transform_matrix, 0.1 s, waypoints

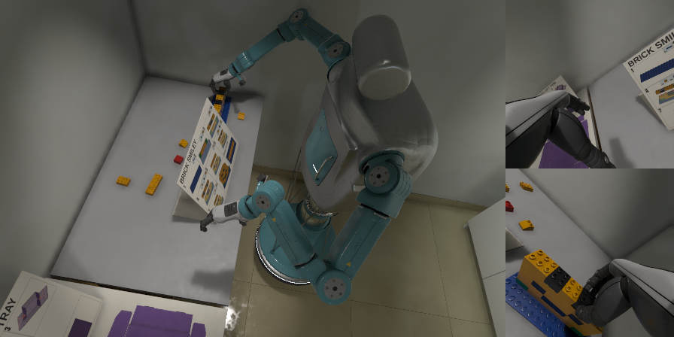R 427 -543 106, 0 1 -100, 97 -23 0, 26, tips 15 25 124, 21 66 125, 4 67 125. L 463 233 314, 0 0 -100, -100 0 0, 96, tips 15 12 123, 21 -106 124, 4 -106 125. Base. Camera 523 628 1232, -15 -54 -83, -99 11 11
right matrix: 0.232 0.973 0.001 0.427 0.973 -0.232 0.007 -0.543 0.007 -0.001 -1.000 0.106; gripper: 0.026; thumb: 0.015 0.025 0.124; index: 0.021 0.066 0.125; middle: 0.004 0.067 0.125
left matrix: 0.000 -1.000 -0.005 0.463 -1.000 0.000 -0.001 0.233 0.001 0.005 -1.000 0.314; gripper: 0.096; thumb: 0.015 0.012 0.123; index: 0.021 -0.106 0.124; middle: 0.004 -0.106 0.125
base: 0.000 0.000 0.000

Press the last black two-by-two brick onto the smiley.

right matrix: 0.233 0.973 0.010 0.426 0.973 -0.233 0.005 -0.543 0.007 0.008 -1.000 0.099; gripper: 0.011; thumb: 0.018 0.050 0.117; index: 0.021 0.050 0.120; middle: 0.004 0.060 0.123
left matrix: 0.001 -1.000 -0.001 0.463 -1.000 -0.001 0.000 0.233 0.000 0.001 -1.000 0.315
base: -0.001 0.000 -0.001
